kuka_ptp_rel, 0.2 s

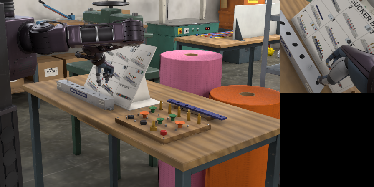R joints 100 60 -117 137 41 -71 91, 426 -170 109, 0 0 -100, 100 -3 0, 28, tips 13 10 104, 13 64 106, 5 37 62, -8 33 55, -18 32 50. Torso joints 636. Base. Camera -1039 -1154 550, 85 46 -27, 48 -88 0

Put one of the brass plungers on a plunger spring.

PTP_REL {A1 4.90, A2 10.74, A3 -2.75, A4 1.42, A5 2.59, A6 3.94, A7 -9.55}
GRIP(15.2)
SET_thumb({thumb_x 0.0, thumb_y 4.4, thumb_z 0.0})
SET_index({index_x 0.0, index_y -2.0, index_z 0.1})
SET_torso({t1 1.2})
